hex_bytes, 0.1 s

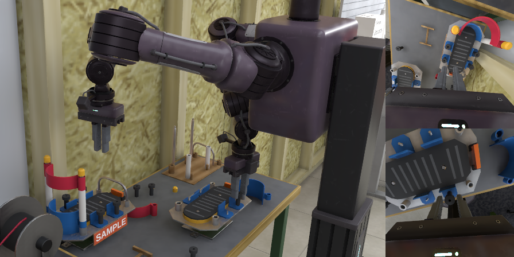R 174 652 1261, 0 100 0, 70 0 71, 31. L -213 482 1152, 0 100 0, -92 0 39, 13. Base. Camera 760, 2 34 94, 100 -5 0

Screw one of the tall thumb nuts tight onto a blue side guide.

7FF8058007EC808529B84800800800800800800E19800800800
